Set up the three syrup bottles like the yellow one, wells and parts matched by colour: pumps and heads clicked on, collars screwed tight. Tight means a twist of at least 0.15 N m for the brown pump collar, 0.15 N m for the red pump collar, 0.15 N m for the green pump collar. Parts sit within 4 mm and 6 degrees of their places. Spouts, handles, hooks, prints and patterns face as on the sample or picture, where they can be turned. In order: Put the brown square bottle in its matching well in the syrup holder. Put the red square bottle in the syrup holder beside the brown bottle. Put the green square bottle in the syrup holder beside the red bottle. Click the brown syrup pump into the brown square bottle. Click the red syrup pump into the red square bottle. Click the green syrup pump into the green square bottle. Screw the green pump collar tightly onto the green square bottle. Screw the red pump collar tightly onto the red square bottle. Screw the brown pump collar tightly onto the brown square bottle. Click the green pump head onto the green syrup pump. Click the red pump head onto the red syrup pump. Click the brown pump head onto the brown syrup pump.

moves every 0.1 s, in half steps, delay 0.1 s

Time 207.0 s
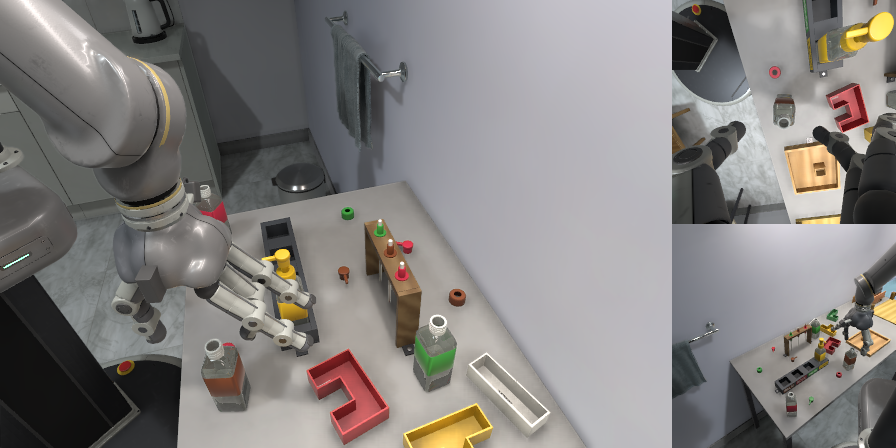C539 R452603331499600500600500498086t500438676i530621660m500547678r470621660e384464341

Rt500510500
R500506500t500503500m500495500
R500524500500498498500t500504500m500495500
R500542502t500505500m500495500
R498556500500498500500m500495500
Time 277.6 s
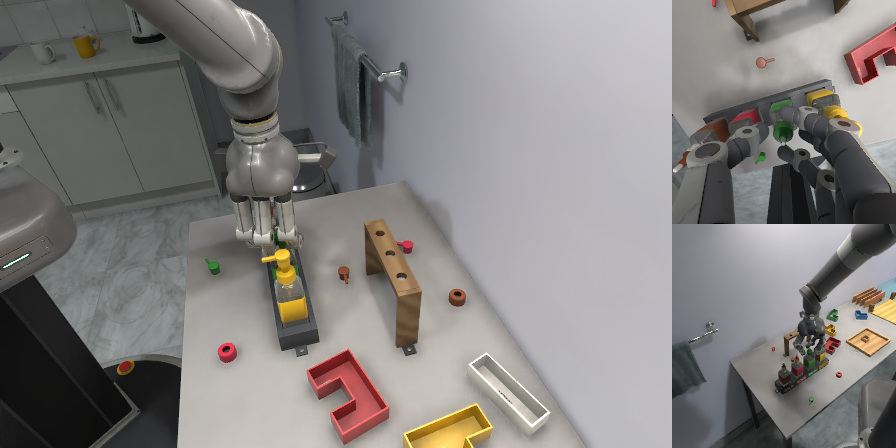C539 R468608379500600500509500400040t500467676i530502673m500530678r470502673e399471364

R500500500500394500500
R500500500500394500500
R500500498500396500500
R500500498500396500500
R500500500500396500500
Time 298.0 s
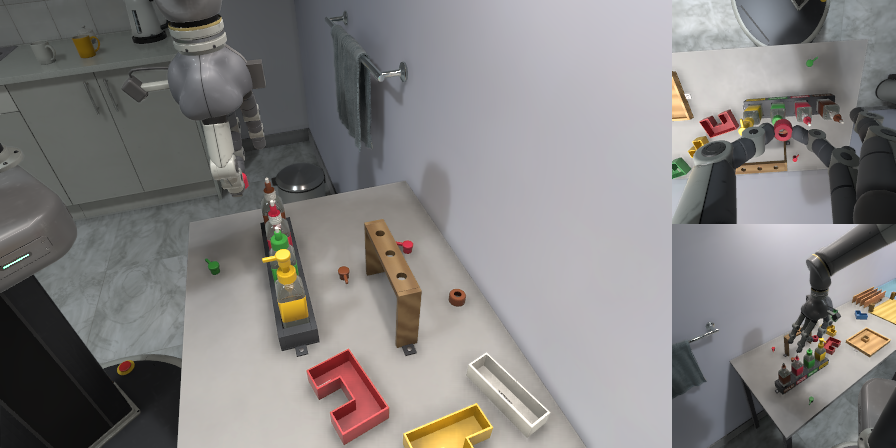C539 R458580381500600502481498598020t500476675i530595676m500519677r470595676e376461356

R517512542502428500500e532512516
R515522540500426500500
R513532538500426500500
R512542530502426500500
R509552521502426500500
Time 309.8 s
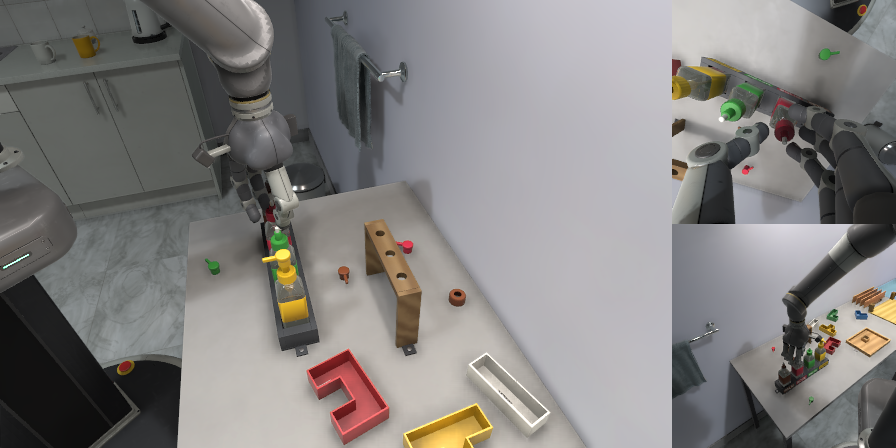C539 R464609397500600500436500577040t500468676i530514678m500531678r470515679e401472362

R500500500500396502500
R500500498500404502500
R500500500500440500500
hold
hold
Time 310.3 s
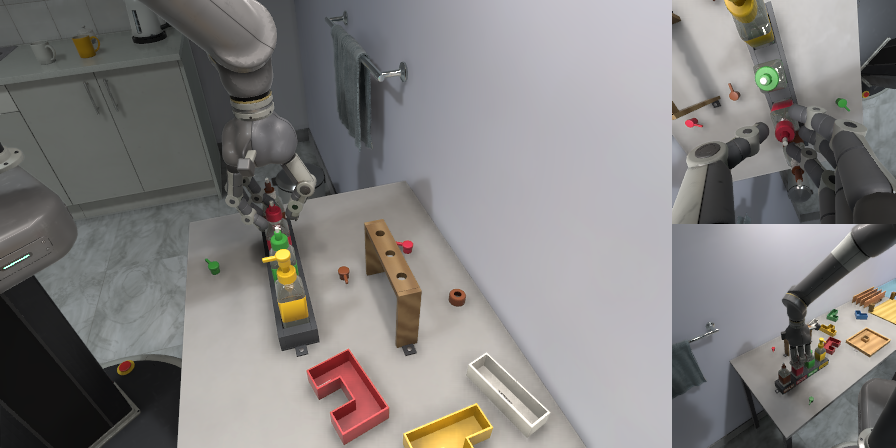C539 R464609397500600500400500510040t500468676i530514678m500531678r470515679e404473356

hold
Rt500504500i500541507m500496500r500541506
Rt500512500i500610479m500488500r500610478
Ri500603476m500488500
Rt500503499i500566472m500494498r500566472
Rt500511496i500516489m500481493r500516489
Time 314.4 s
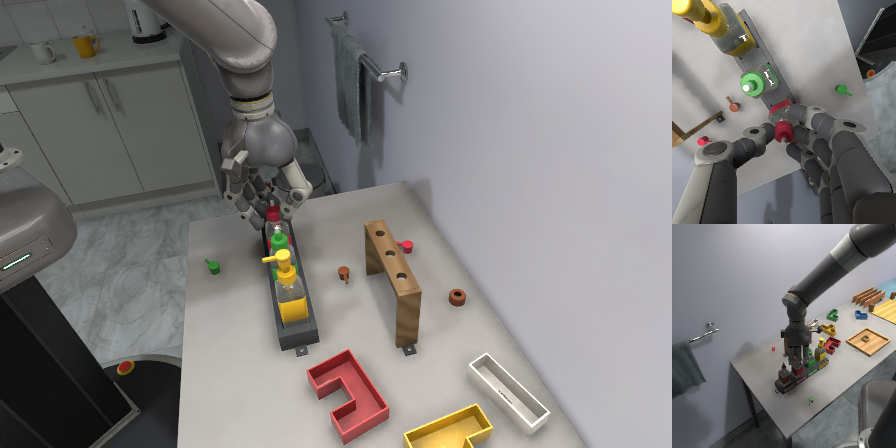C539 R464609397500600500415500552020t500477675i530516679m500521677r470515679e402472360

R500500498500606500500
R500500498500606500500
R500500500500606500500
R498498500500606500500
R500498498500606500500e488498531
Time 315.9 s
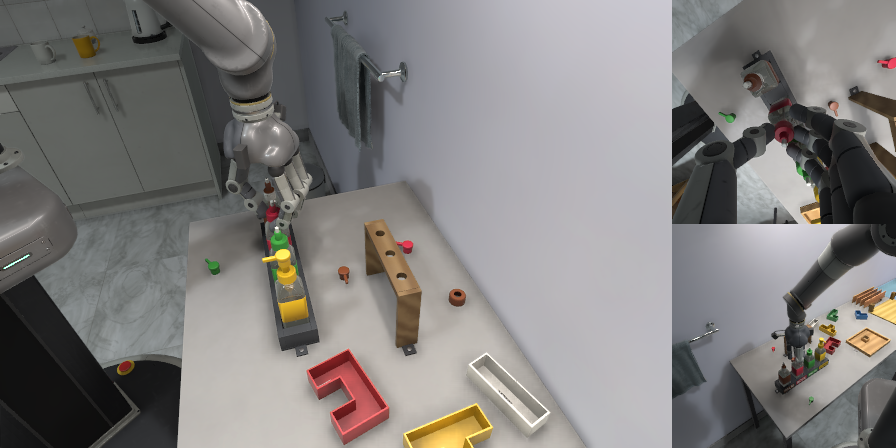C539 R464609397500600500587500451020t500477675i530516679m500521677r470515679e394473382

R500500498500606500500e488506535
R500500500500604500500
R500500500500604500500
R500500500500606500500
R498500500500606500500
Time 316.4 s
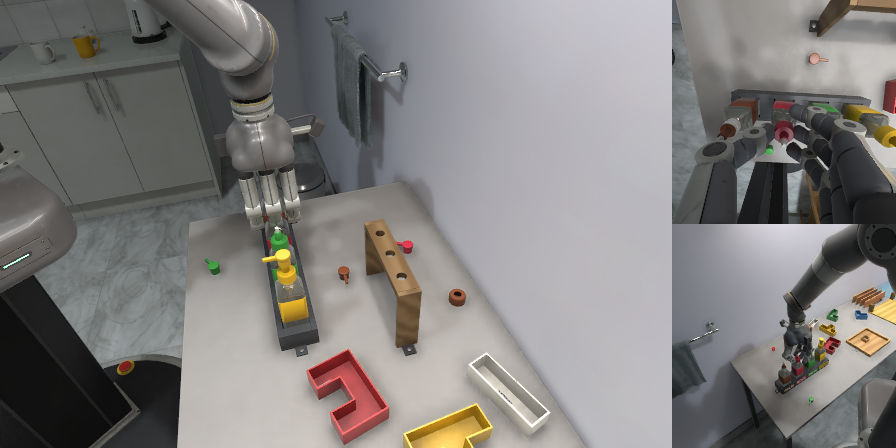C539 R465609397500600500503500400020t500477675i530516679m500521677r470515679e390475391

R498500500500606500500
R500500500500604500500
R500500500498588500500e491510523
R500498500500568500500e500500500
R500498498500554500500e500498498
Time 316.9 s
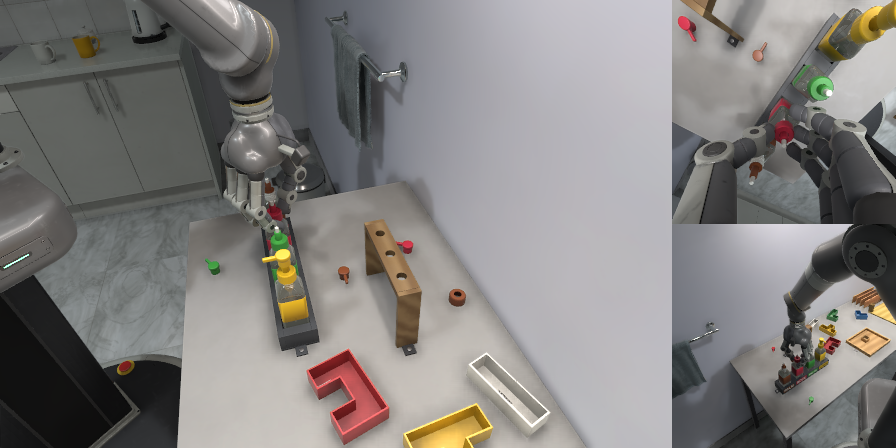C539 R464610397500600500422500438020t500477675i530516679m500521677r470515679e388478398

R500500500500544500500
R500500502500536500500
R500500500500532500500
R500500498500528500500
R500500498500526498500
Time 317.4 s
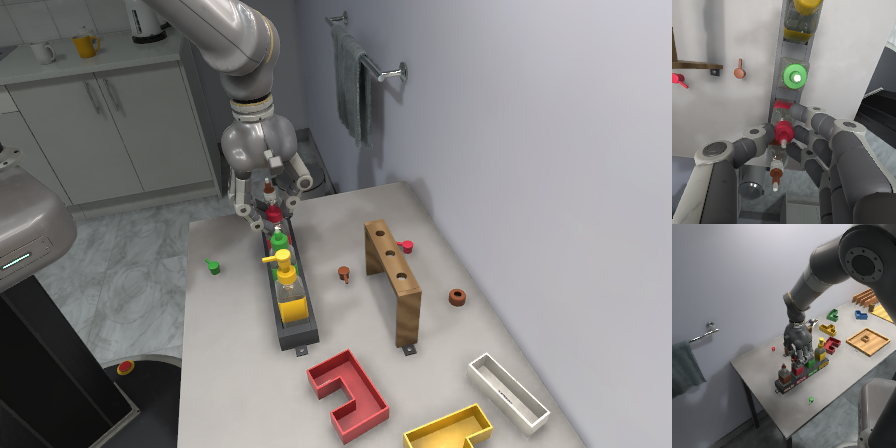C539 R464610397499600500404500472020t500477675i530516679m500521677r470515679e387479401

R500500500500526498500
R500500500500526500500
R500500500500520500500
R500500500500512500500
R500500500500498500500
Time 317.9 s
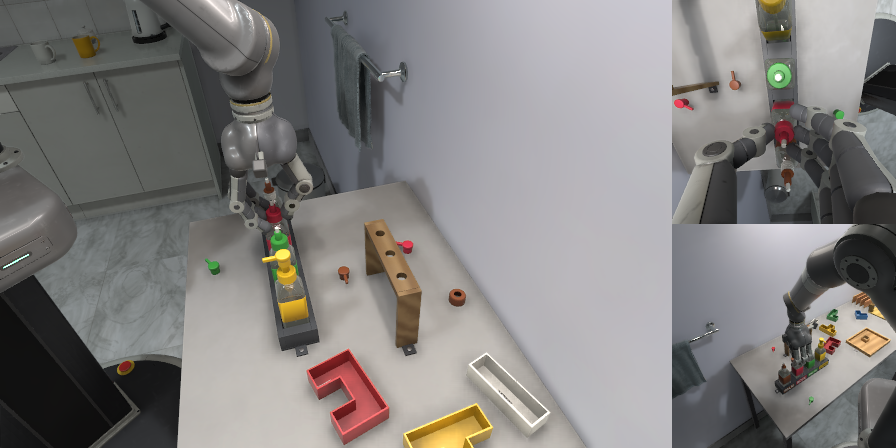C539 R464610397500600500400500491021t500477675i530516679m500521677r470515679e386480403

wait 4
R500498498t500522491i500499499m500466484
Rt500509497m500486495
Rt500499500i500501500m500501500
R500498500t500498500i500501501m500502500
Rt500497500m500502500
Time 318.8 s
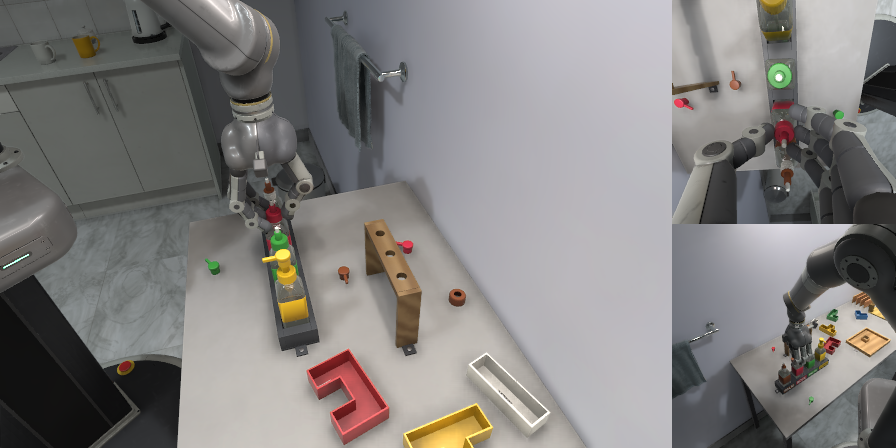C539 R464609397500600500401500489025t500475675i530515679m500524678r470515679e386480403

Rt500496500m500503500
Rt500489500i500543506m500510500r500544507
Rt500491500i500576498m500509500r500577499
Ri500576492r500577492
Ri500563479r500563478
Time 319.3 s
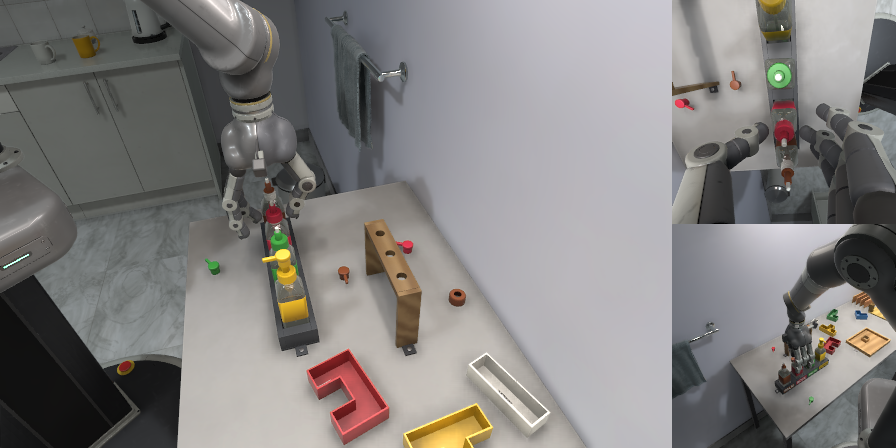C539 R464609397500600500401500489044t500465675i530580682m500533678r470581682e386480403

Ri500532485
R500492500t500499501i500518489r500517490
R500466500i500510492r500513490
R500440498500492500500i500511491r500511492
R499424496500468500500i500510492r500509493
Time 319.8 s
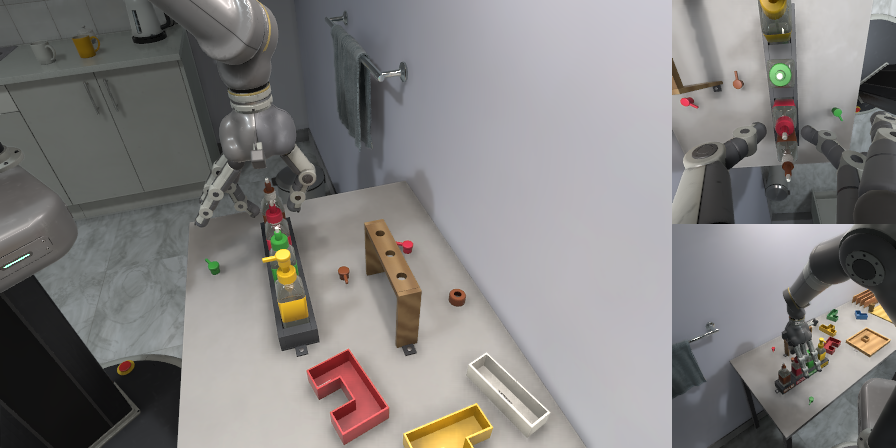C539 R464602397500600500401500487047t500464676i530618662m500534678r470620661e383477400

R501418490502444502500e486450418
R508422483502432502500e498454403
R515428474502426500500r500501499
R518442472502426502500
R520454466500426502500
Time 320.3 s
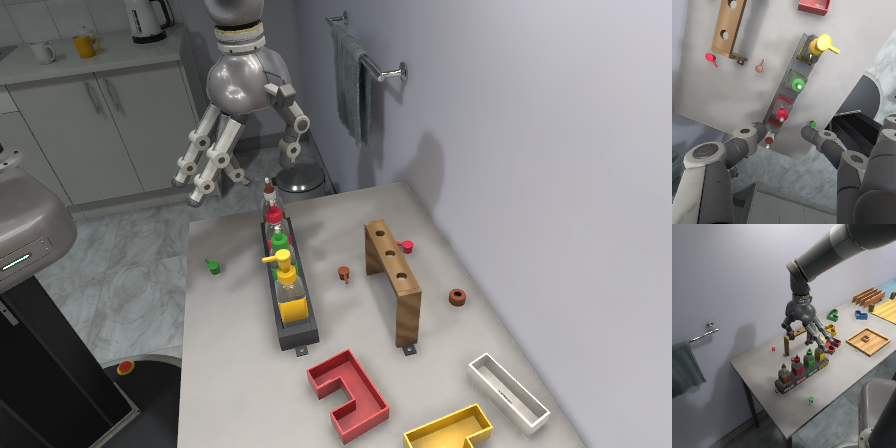C539 R466583392499600501424500435047t500464676i530625657m500534678r470624657e380467382

R527466459500426502500
R531474458502426502500
R535484458502426502500
R537494458500426502500
R537502460500426502500
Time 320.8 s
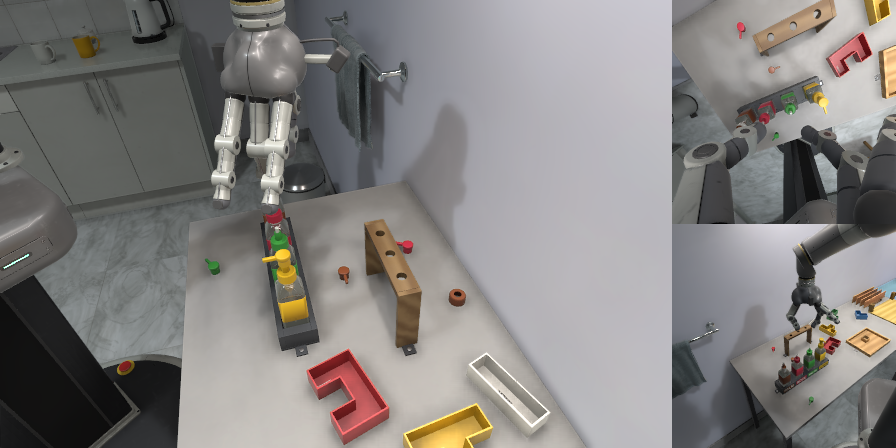C539 R476575380497600500493500400047t500464676i530625657m500534678r470625657e387468374

R539506464500426502500
R540510469500426502500
R540514471500426502500
R540518473500426500500
R539520477498426500500
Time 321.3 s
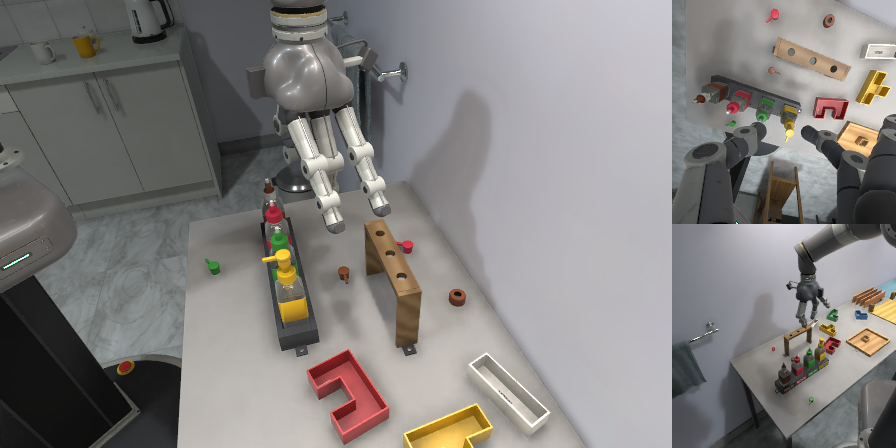C539 R487579371495600497561500421047t500464676i530625657m500534678r470625657e399472371

R541520479498426500500e535518496
R540520483500428500500e533518496
R540524485498428500500
R540524485498426500500
R542524487498426500500
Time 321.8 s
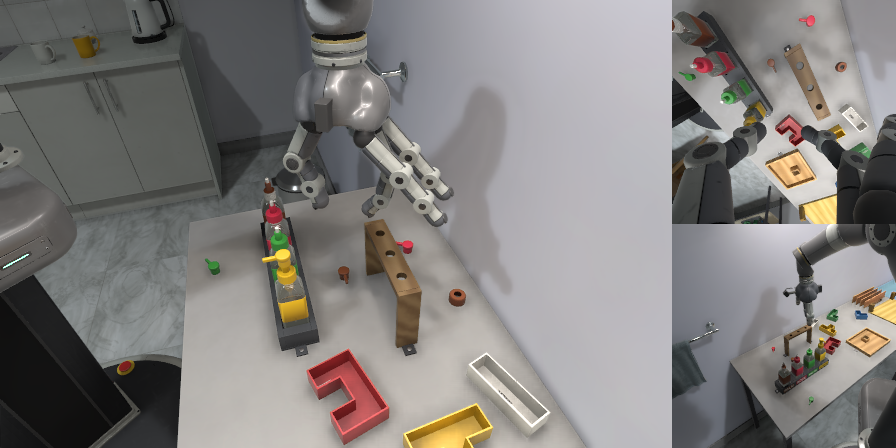C539 R499585366498600493598500482047t500464676i530625657m500534678r470625657e409478369

R541526491498426498500
R541528493498426498500
R541528495498426498500
R543530495498426498500
R542528499498426498500
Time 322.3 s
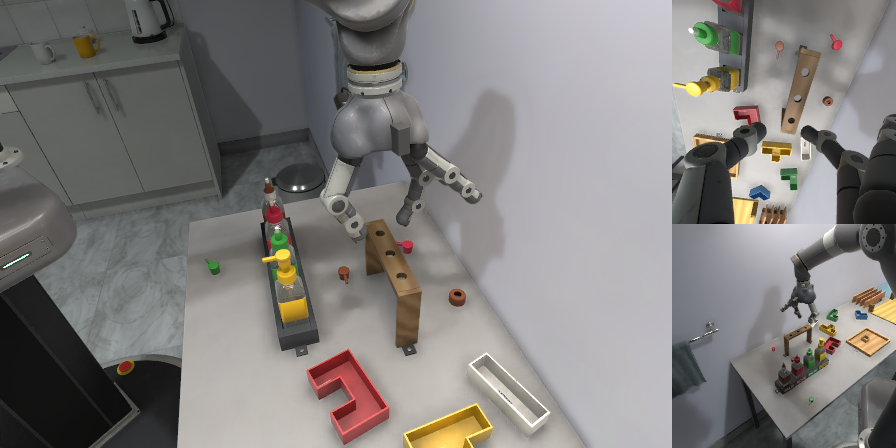C539 R511593364505600492586500552047t500464676i530625657m500534678r470625657e417484363

R542530501498426498500
R544532503500428498500
R546534504500428498500
R546534506500426496500
R547536510499426496500
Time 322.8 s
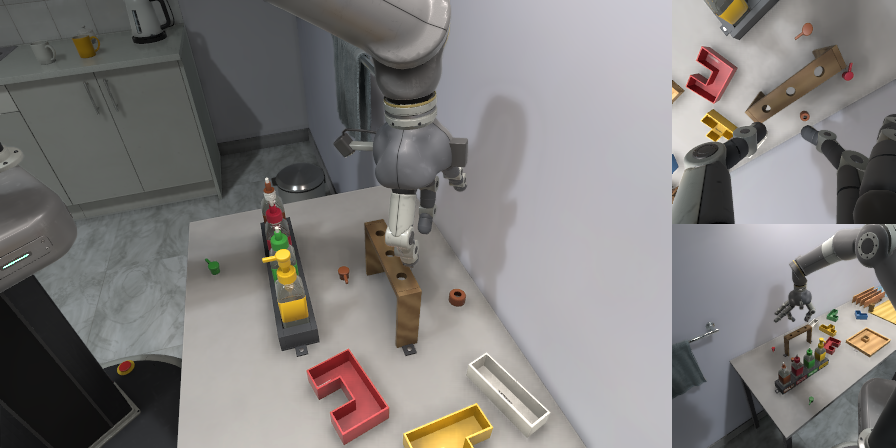C539 R522601365509600496537500593047t500464676i530625657m500534678r470625657e425491358

R547538512500426496500
R551542514500426498500
R550544516500428498500
R548550520500432496500
R540554517502442496500
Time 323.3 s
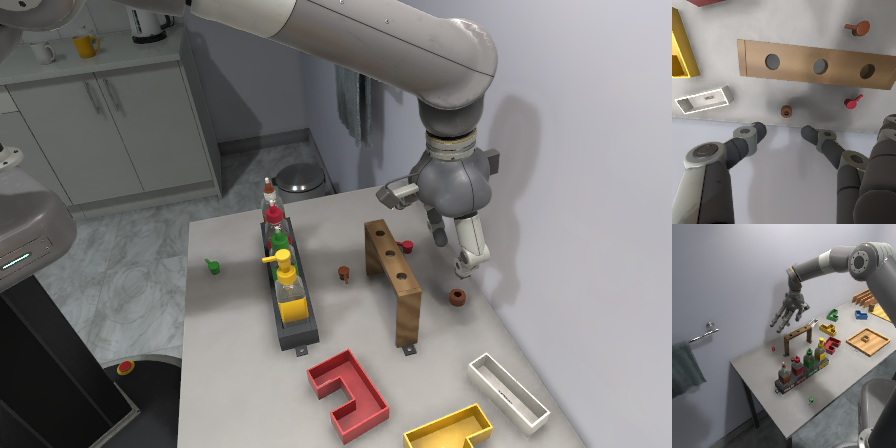C539 R537614370511599504461500592047t500464676i530625657m500534678r470625657e439511350

R525558511502462498500
R509560505500482498500
R502552502
R500536500
R500516500
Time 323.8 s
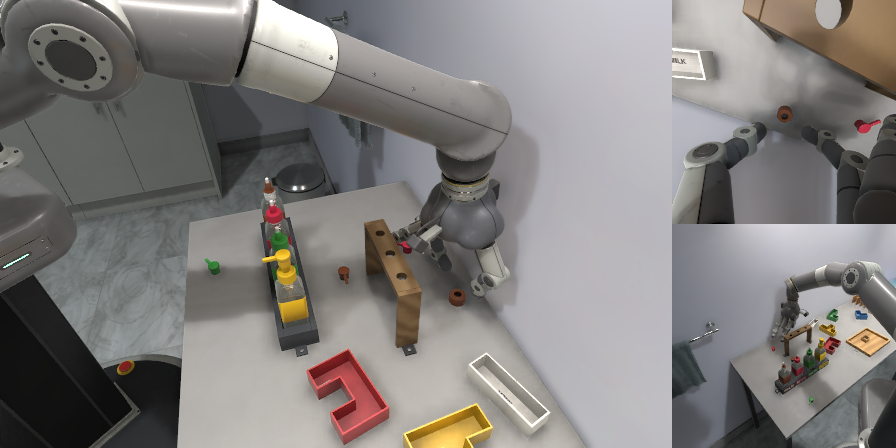C539 R541629371510599507444500583047t500464676i530625657m500534678r470625657e444523350

hold
R498498500
hold
R500504500t500506500m500495500
R500516502
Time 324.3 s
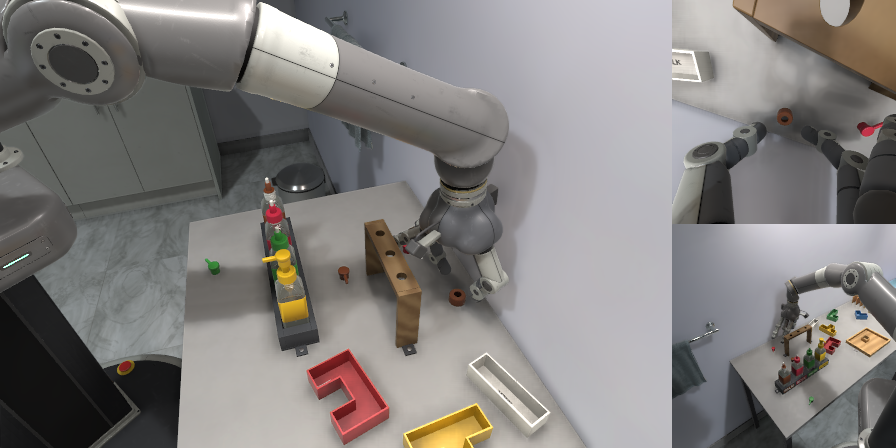C539 R541630371511599507445500583045t500465676i530625657m500533678r470625657e444523349

R502528502t500506500m500495500
R502536502500498500500t500506500m500495500
R500534502t500506500m500495500
R498526502t500506500m500495500
R500516500t500506500m500495500
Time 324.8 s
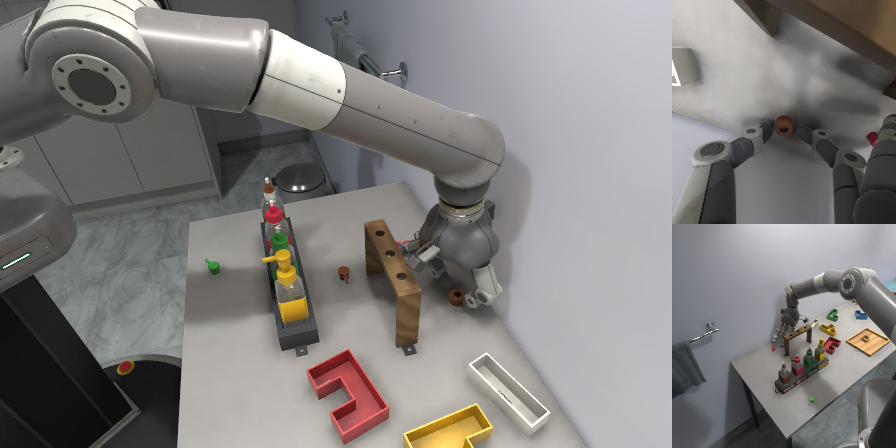C539 R541638372510599507444500583029t500473676i530625657m500526678r470625657e445528350

Rt500506500m500495500
Rt500502499m500496499
Rt500513495i500497502m500479492r500495504
Rt500523490i500494505m500464483r500493506
Rt500528486i500493506m500458477r500493506
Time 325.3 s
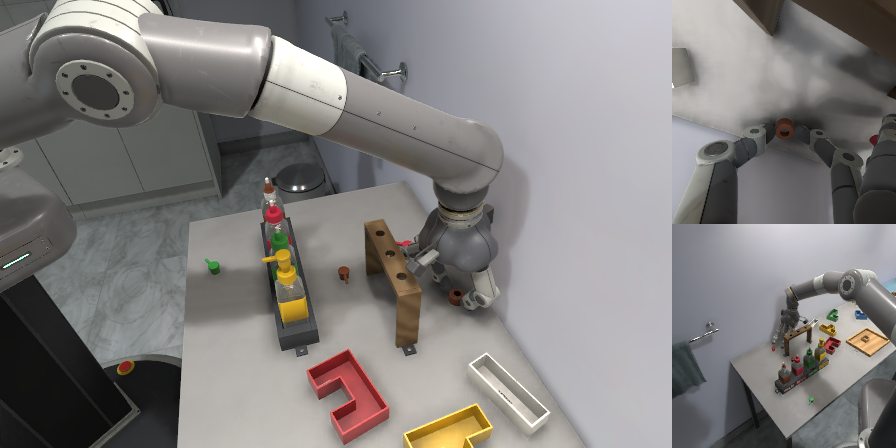C539 R541639372511599507444500583021t500477676i530621660m500522678r470621660e445529350

Ri500492506m500459478r500492506
Rt500528487i500492506m500458478r500492506
Rt500527488i500492506r500492506
Ri500492505m500458477r500492505
Ri500492505r500492505
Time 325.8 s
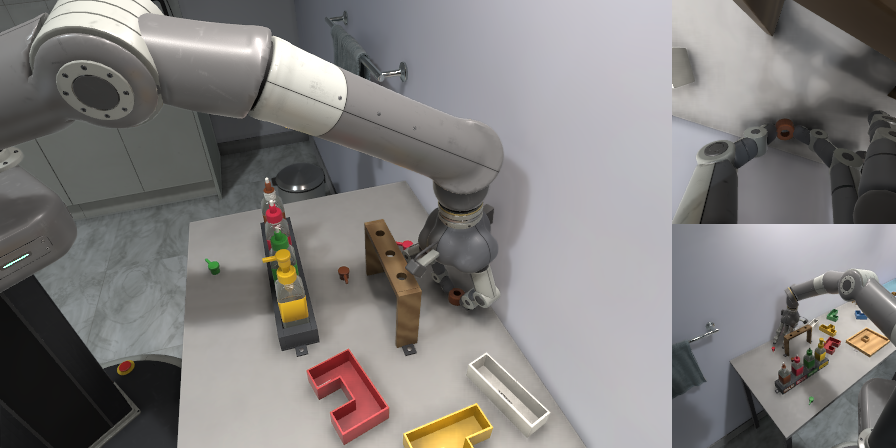C539 R541639372511599507444500583020t500479675i530610668m500522678r470610669e445529350

R500492500i500492505r500492505
R500468500i500492504r500492505e491478505
R498440500e485460504
R498416500e484452502
R498406500i500495502r500499500
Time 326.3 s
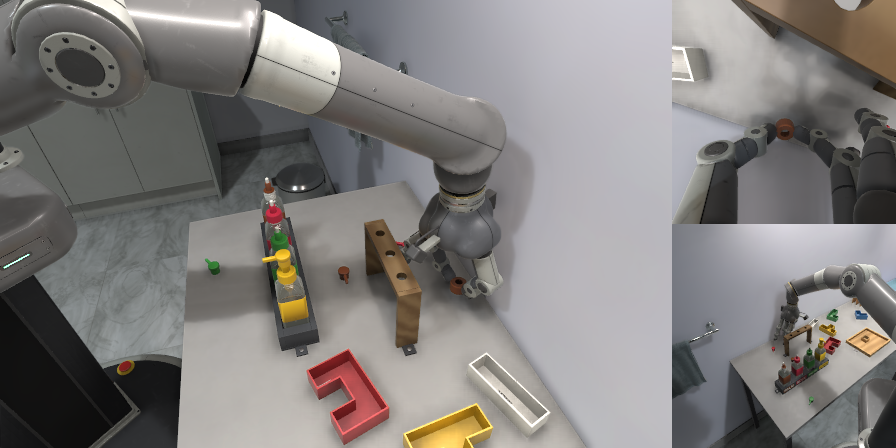C539 R541627372511599507444500583020t500479675i530599674m500522677r470599675e443521350

R494408503500496500500
R481418510500490500500
R457428521500482502500r500498501
R436438532502478502500
R422450541502474502500
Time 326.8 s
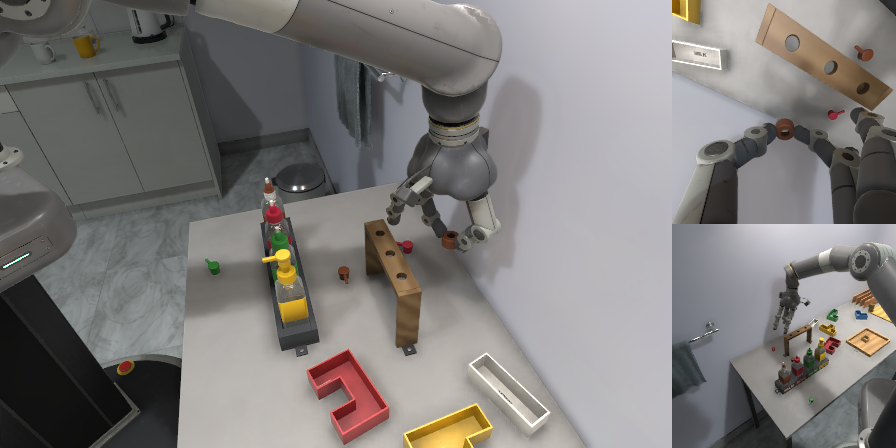C539 R534607376510599509436500577020t500479675i530595676m500522677r470598675e437508350

R416460544500470502500
R413468548500466502500
R412474547502466502500
R410478545501464504500
R410482547500464504500
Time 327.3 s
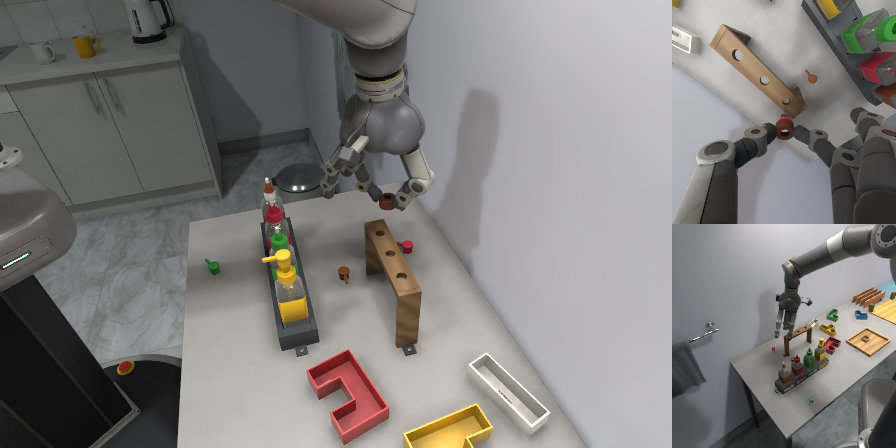C539 R507596390506599512414499550020t500479675i530595676m500522677r470597676e420486348

R409484549500464504500
R410486547501464504500
R410488547502466502500e459468509
R409492549502466502500
R409494551500468504500
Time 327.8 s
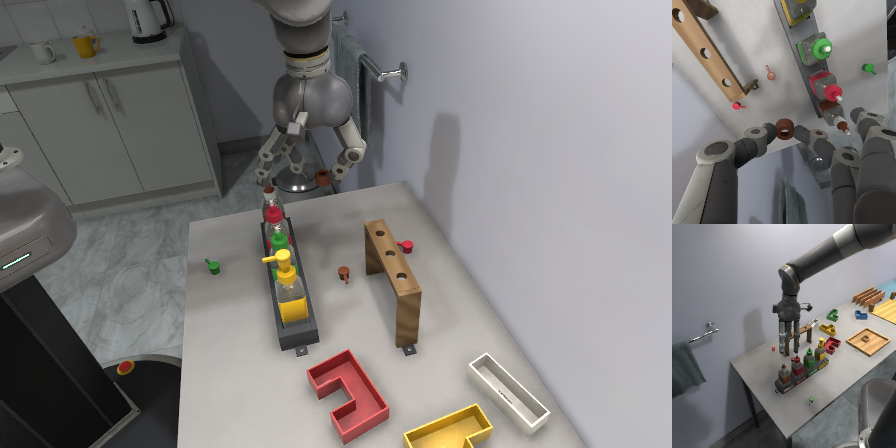C539 R484593402501599513402498522020t500479675i530595676m500522677r470597676e410477349

R412500546500472504500
R416508544500474502500
R427518539500480502500
R452534526502488502500
R478546511502492502500
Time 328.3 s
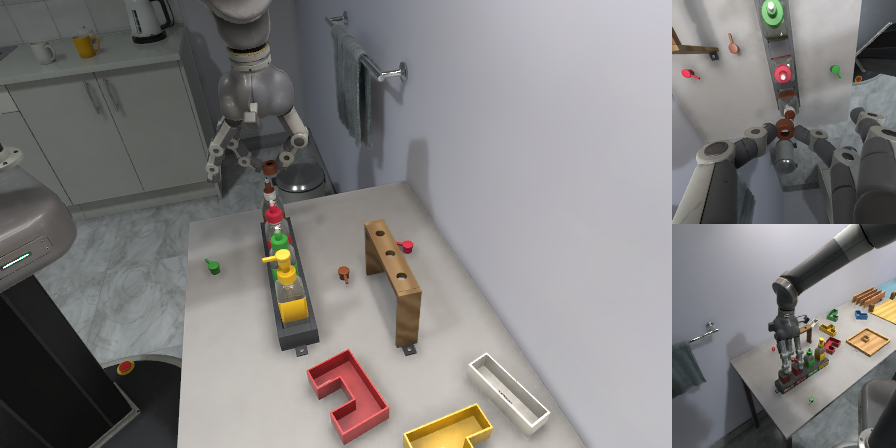C539 R461597414497599513400497497020t500479675i530595676m500522677r470597676e402472352

R492544503
R498532502
R500516500
hold
R500500498
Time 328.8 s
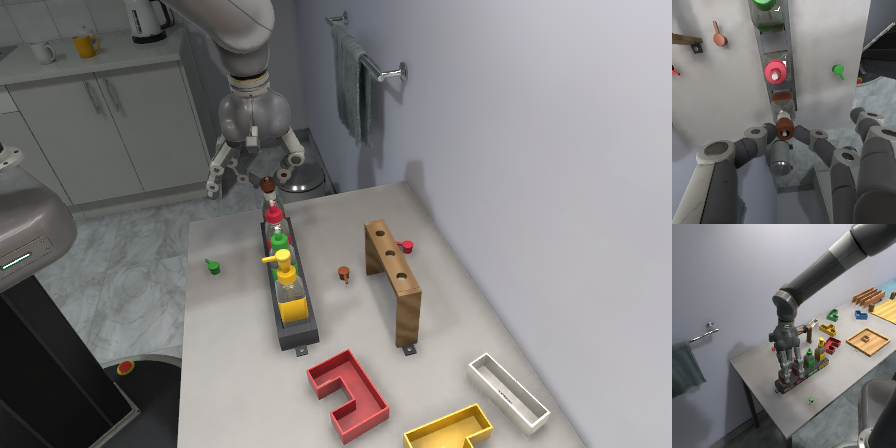C539 R460604415496599513400496495020t500479675i530595676m500522677r470597676e407475353

hold
hold
R500508498
R500514498498500500500
R500514498
R500510500
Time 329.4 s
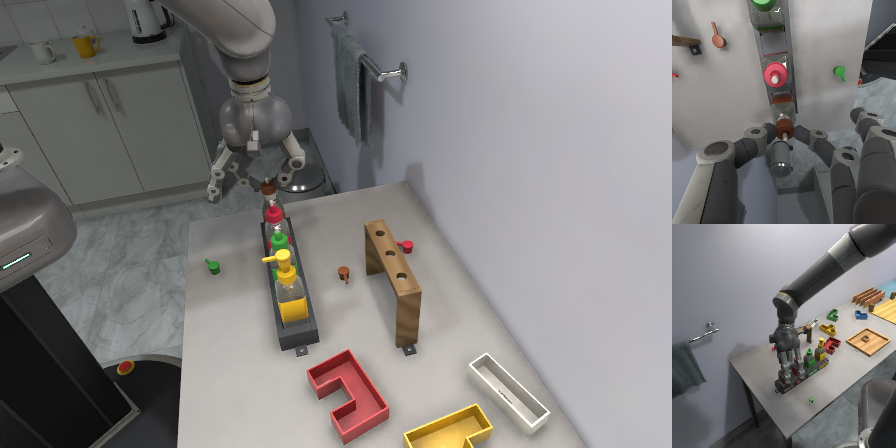C539 R460607414496599512400496496020t500479675i530595676m500522677r470597676e408476353

hold
hold
Rt500526488i500494502m500457476r500495502
Ri500493502r500497501
Ri500482506r500482507
Ri500482506r500482506
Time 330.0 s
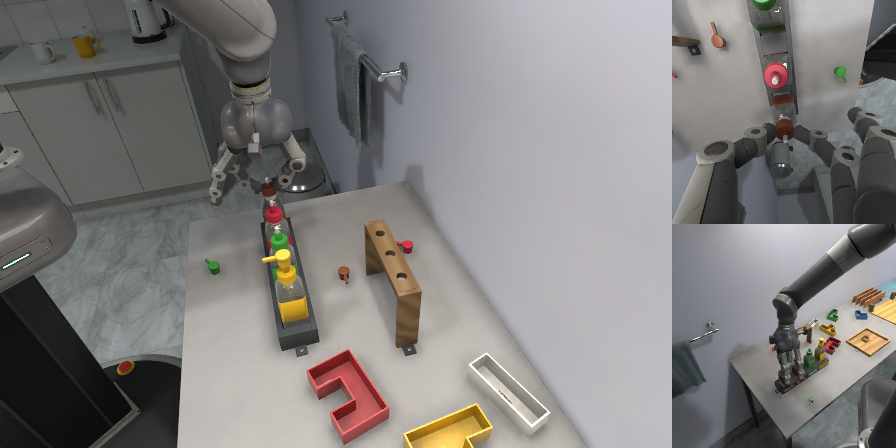C539 R460607414496599512400496496020t500479675i530589678m500522677r470593677e408476353

Ri500482505r500482506
Ri500482504r500482504
Ri500482503r500481504
Ri500481502r500481503
Ri500481501r500481502
